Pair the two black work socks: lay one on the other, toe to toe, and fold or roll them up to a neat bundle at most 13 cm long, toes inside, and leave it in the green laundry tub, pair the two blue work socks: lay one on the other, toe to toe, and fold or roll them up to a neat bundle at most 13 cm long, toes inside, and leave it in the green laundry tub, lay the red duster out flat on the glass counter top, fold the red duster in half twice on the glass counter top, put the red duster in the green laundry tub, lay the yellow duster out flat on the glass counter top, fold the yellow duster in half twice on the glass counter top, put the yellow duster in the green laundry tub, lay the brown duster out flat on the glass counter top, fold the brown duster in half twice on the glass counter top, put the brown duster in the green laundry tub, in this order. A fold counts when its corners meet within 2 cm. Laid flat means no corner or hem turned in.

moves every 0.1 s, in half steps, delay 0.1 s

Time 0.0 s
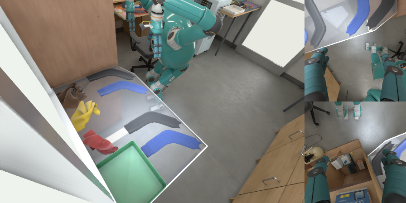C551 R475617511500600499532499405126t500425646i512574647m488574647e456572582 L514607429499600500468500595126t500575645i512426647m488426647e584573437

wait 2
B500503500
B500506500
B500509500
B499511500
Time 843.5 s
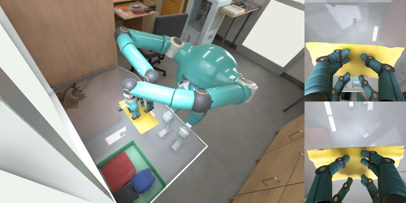C551 R509675378494600496559500419026t500478645i512521646m488521646e472603441 L492675364505600505440499580026t500522645i512479647m488479647e560606339

R500512500 L500512500
R500508500 L500508500
R500508500 L500508500
R500508500i500501501
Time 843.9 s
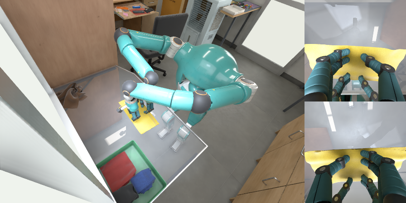C551 R509677378494600495559499419025t500478645i512520645m488521646e472604441 L492677364505600505440499580025t500522645i512480646m488479647e559607339

hold
Li500499501
Ri500502502
Rt500505500i500498501m500496500 Lt500495500i500503501m500505500
Ri500497501
Rt500505500i500497501m500496500 Lt500495500i500504501m500505500
Rt500505500i500497501m500496500 Lt500495500i500504501m500506500
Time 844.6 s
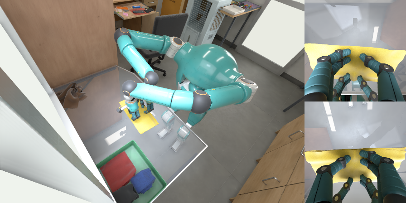C551 R509677378495600495559499419019t500481645i512517645m488518646e472604441 L492677364505600504440500580019t500518645i512483646m488482647e559607339

Rt500504500i500497501m500496500 Lt500495500i500504501m500506500
Rt500504500m500496500 Lt500495500i500504501m500506500
Rt500504500i500498501m500496500 Lt500495500i500504501m500506500
Rt500504500i500498501m500496500 Lt500495500i500504501m500506500
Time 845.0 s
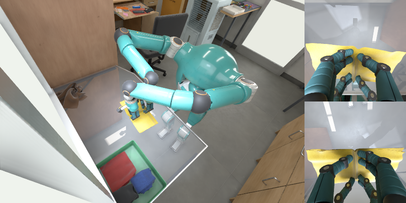C551 R509677378495600495559499419009t500487645i512512645m488514646e472604441 L492677364505600504440500580008t500513646i512488646m488488647e559607339

Rt500504500i500498501m500496500 Lt500495500i500504501m500506500
Rt500504500i500498501m500496500 Lt500495500i500504501m500506500
Rt500504500i500498501m500495500 Lt500494499i500504500m500507499
Rt500505500i500498501m500495500 Lt500493499i500505500
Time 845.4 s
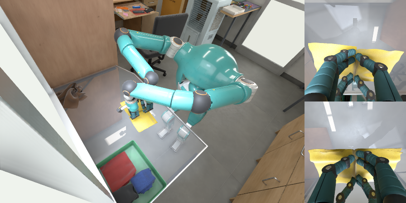C551 R509677378494600495559499419002t500491645i512509645m488510647e472604441 L492677364505600505440499580000t500509646i512494647m488494648e559607339

Rt500500499i500497501m500494500 L500508500t500497499i500501500m500504499
Rt500500499i500496500m500493499 Lt500489495i500507497m500510496
Ri500501500m500492498 Lt500480489i500513493m500518491
Rt500510496i500496498m500493496 Lt500474484i500518490m500522488
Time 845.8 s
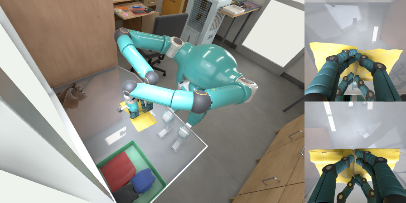C551 R509677378494600495559499419001t500489646i512507646m488507648e472604441 L492677364505600505440499580000t500507647i512497646m488494648e559607339

Rt500519491i500490495m500487493 Lt500476486i500515492
Rt500526486i500484492m500481489
Rm500481490
hold
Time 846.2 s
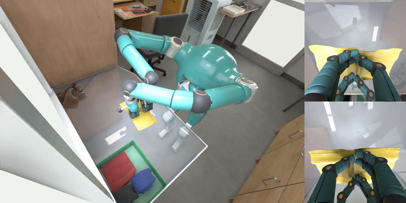C551 R509677378494600495559500419000t500491645i512507645m488506647e472604441 L492677365505600505440499580000t500505645i512500645m488496647e559607339

hold
R501502501 L499500499
R501496501 L499494499
R501488501 L499488499
R501482501 L499484499
R501480501 L499478499
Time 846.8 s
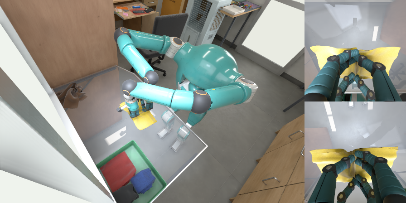C551 R509676378494600496559500419000t500491645i512507645m488506647e472604441 L492676365506600505441499580000t500504645i512501645m488496647e559607339

R501476501 L499474499
R501474501 L499472499
R501474501 L501472499
R501482501 L500482497
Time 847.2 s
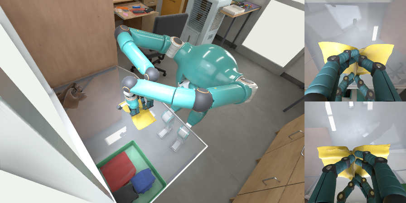C551 R509671378494600495559500420000t500491645i512507645m488506647e472602442 L492671365506600505441499580000t500504645i512501645m488496647e560604339

hold
L499498499
hold
R501496501 L499494499
R501476501500496500500 L501476499499496501500
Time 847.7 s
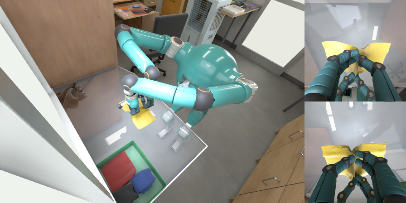C551 R509669378494600496559500419000t500491645i512507645m488506647e473600442 L492669365506600505440499580000t500504645i512501645m488496647e560603339

R501456501500492500500 L504454496499492501500
R501444501500492500500 L506442497500492500500
R501444501500492500500e509470508 L507442499500492500500
R501448504501490499500 L508446500500490500500
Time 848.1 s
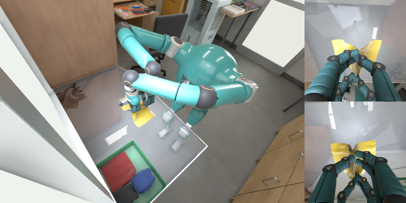C551 R509661378495600495563500422000t500491645i512507645m488506647e473597444 L493661365505600505437499578000t500504645i512501645m488496647e562599339

R503452508501486499500t500523487 L511452500500486497500
R507462513501482499500i500485493 L517462503501480496500
R509472517503476497500 L523472503501476496500
R510478521504470496500 L528480506501470496500
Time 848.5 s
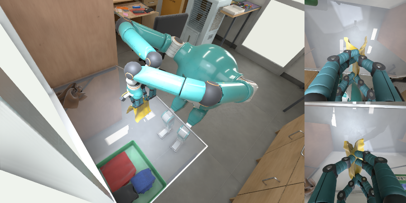C551 R510651380496600495570499429000t500492645i512506645m488506647e474593446 L496651365506600506429500571000t500504645i512501645m488496647e564593339

R510482524504468496500 L531486508503468494500e520476486
R511484523503468494500 L533488510503466494500
R511486523503468494500 L533488510503466494500
R510486524503466494500 L533488510503468494500
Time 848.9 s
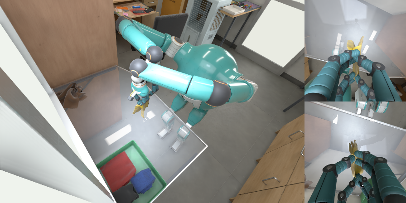C551 R513646385500600497585498447000t500492645i512506645m488505647e474592450 L502648367507599509415501552000t500503645i512503644m488496647e568588335

R511486523503466494500e500496517 L534488511501468493500
R510486521501468493500 L533488513501466493500
R509484520501468493500 L534488514501466493500
R509486520501468493500 L534488514501468493500
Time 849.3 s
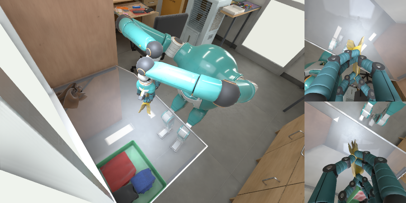C551 R515643389505600499595495470000t500492645i512506645m488505647e474592453 L509645370508599512405504530000t500503645i512502644m488496647e573584332

R511488520501468493500 L537490514500468492500
R513492521503468492500 L537492517501466490500
R513496521503466492500 L538496518501466490500
R513498521501466490500 L540500520501468490500
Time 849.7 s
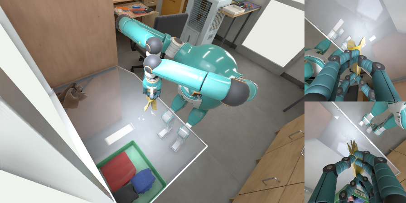C551 R518641394511599502599489497000t500492645i512506645m488505647e473594456 L518642374511598516401510502000t500503645i512502644m488497647e579579329

R513498521503468489500e499504510 L540500523500468489500e518478499
R513500521503468489500e499502510 L540498523501468487500e518476501
R514500520501468487500 L540498523501468487500
R514502520501468487500 L541500524501466487500
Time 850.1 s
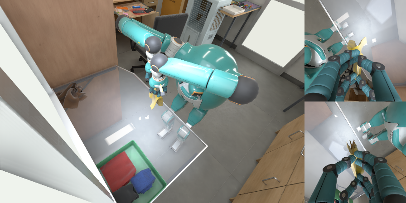C551 R521640398517598506597482518000t500492645i512506645m488505647e473594458 L525642378513597519403517482000t500502645i512502644m488497647e582575329

R514502520500468489500 L540500525500466486500
R516502518500468489500 L540498525497468486500
R516502518501470487500 L540498525499470487500
R518504518501472487500 L538498527500472486500
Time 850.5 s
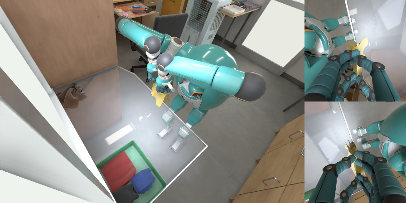C551 R524640402524597511587474541000t500492645i512506645m488505647e472597458 L534642384517596523412525459000t500502644i512502644m488497647e585571330

R520508520501476487500 L537502525501476484500e506498497
R523512523503482486500 L538508527503482486500e500512489
R526516525504490487500 L538514527504490487500e496516487
R528522525507496490500 L535520524506496489500
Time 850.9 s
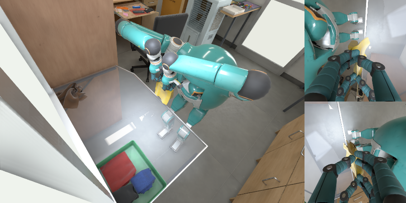C551 R529642407531594516576465556000t500492645i512506645m488505647e471600458 L542642391521594528424534444000t500502644i512502644m488497647e587571329

R524528524507500493500 L530528521507500490500
R518536518506500494500 L523538514506500491500
R510542513504500496500e496516504 L514544508
R501546504e496518501 L506546500
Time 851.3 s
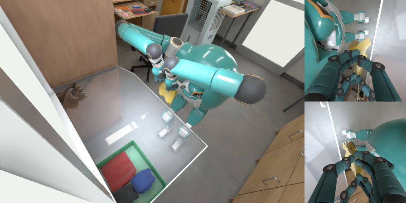C551 R534647411536591521572459556000t500492645i512506645m488505647e470603459 L548648396527591532428541444000t500502644i512502644m488497647e585574328

R493544496e497518497 L497544492
R480538486e496520496 L486538483
R470528479e497512497 L473528476
R462522473 L466522469
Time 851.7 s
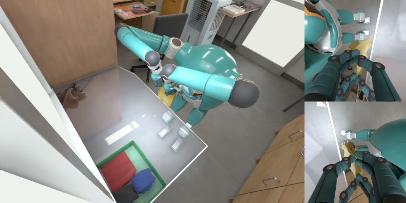C551 R533656410537590522571457556000t500492645i512506645m488505647e469607459 L546656395527591532428542444000t500502644i512502644m488497647e582578327

R457518469 L462518465
R457516466 L460516463
R457516466 L460516463
R455516466 L460516463
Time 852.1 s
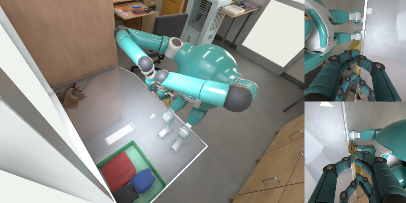C551 R525660404538590522571457556000t500492645i512506645m488505647e469610457 L538660388527591532428542444000t500502644i512502644m488497647e579583326

R455516466 L460516463500502500500
R456520468 L460520463
R456520468500502503500 L459520465
R457522466e501506479 L459522465
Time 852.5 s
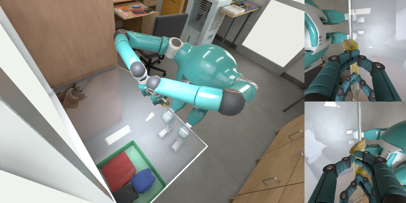C551 R517663397538590522571457555000t500492645i512506645m488505647e469613453 L530663381527590533428542445000t500502644i512502644m488497647e576589325

R457522466 L460522463499500501500
R457522466 L462524465
R456522468499500504500 L462522465
R457522469 L460522466499502501500e479520516
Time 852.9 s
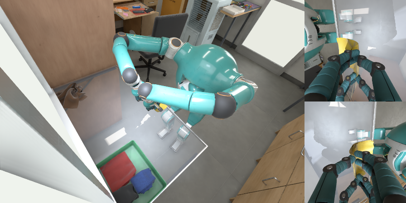C551 R508667389537590521571457555000t500492645i512506645m488505647e469615449 L521668373527591532428542444000t500502644i512502644m488497647e572594326

R462520470 L462518468e482518516
R465516473500502503500 L467516470
R466514475 L470514473499500501500
R469512477 L473512476
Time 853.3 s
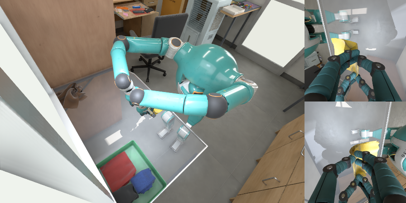C551 R499671382536591521572459556000t500492645i512506645m488505647e470618443 L513672366527591532428541444000t500502644i512502644m488497647e567600330

R473510479 L474510477
R474508480500502503500 L476510479499502501500
R473508479 L476510479
R472508480499500504500 L476510479499500501500
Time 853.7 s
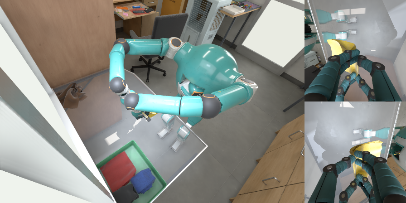C551 R495673378536591521572459556000t500492645i512506645m488505647e470619440 L508673362526591531427540444000t500502644i512502644m488497647e565603332

R473508479 L476508479
R474508480 L476508479
R476508482 L477508480
R483506489 L486506486499500501500
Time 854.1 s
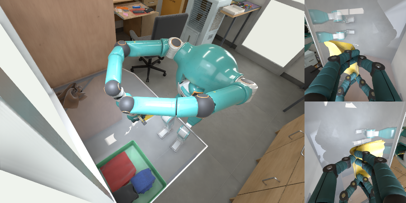C551 R489675374535592520572460556000t500492645i512506645m488505647e471620436 L503675358526592531427539444000t500502644i512502644m488497647e561608335

hold
hold
hold
hold
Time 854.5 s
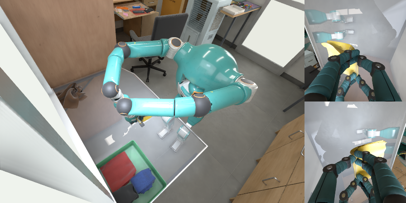C551 R487675372535592520573460556000t500492645i512506645m488505647e472621435 L501676356525592531427539444000t500502644i512502644m488497647e560610337

R496498499t500519489i500488494m500485492 L497498497t500484489i500508495m500516491
R494496497t500506495i500499498m500497496e501488499 L496494496t500498496i500495499m500502496
R496496499t500490499i500512501m500511499e500492500 Lt500514500i500483502m500487499
Rt500485501i500516502m500516501e500496500 Lt500516501i500478503m500482500
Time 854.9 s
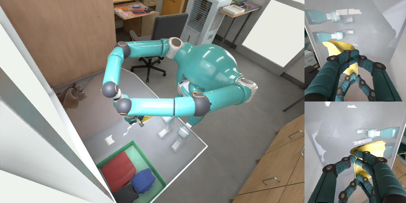C551 R487675372534592520573460556000t500491643i512508645m488508645e472620434 L500675356525592531427539444000t500505643i512498643m488494646e560610338

Rt500484502i500516502m500517501 Lt500522503m500481501
Rt500491501i500508501m500509501 Lt500512502i500489502m500489501
Rt500497500m500503500 Lt500505501m500496501
L500500500i500498500
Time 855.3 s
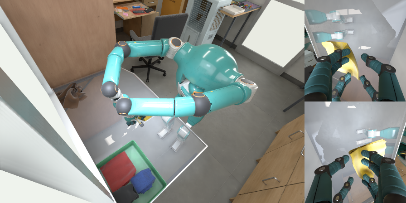C551 R486675372534592520573460556029t500476645i512522647m488522646e472620434 L500675356525592531427539444028t500524646i512480647m488477647e560610338

Lm500501500
R500496497 L499496499
R497492497 L497492497
R496488496 L494488497
R494488494 L493488496
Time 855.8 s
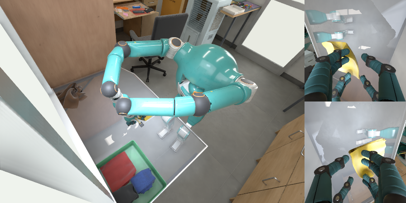C551 R486674372534592520573460556029t500477645i512522647m488522646e472619434 L500674355525592531427539444028t500524646i512479647m488478647e559610338

R494482497 L496482496
R493472501 L497472494
R492466503 L499466496
R492464503 L500466497
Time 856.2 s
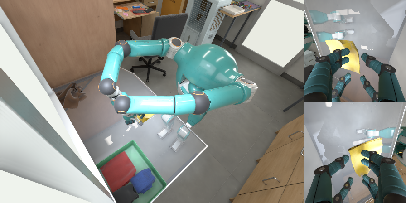C551 R485669371534592520573460556029t500477645i512522647m488522646e472618433 L499669354525592531427539444028t500524646i512478647m488478647e559609339

R494472503 L499472496
hold
R500498500 L500498500
hold
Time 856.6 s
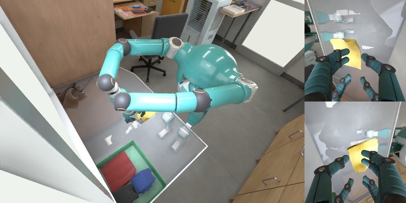C551 R484664372534592520573460556029t500477645i512522647m488522646e472615434 L499664354525592531427539444028t500524646i512478647m488478647e559607340

hold
R484490513500508508500 L499500501496500499500
R468478527501514516500 L494502503492498497500
R459472533500518517500 L494502506490496499500
R461472531500518517500 L496502507490496499500
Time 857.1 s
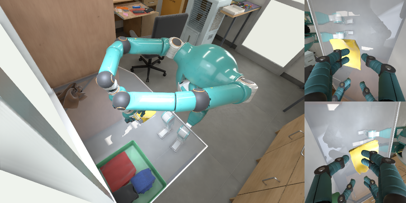C551 R480662374530593519578464552029t500477645i512522647m488522646e471613437 L498664354526592528428538442028t500524646i512478647m488478647e558607342

R459474530501516518500e497468537 L496500504492496497500
R458476531500516520500e497472534 L494504506492496497500
R456478530496520518500e494482540 L494506509492496503500
R455480531494524517500e497488548 L493508513490494507500
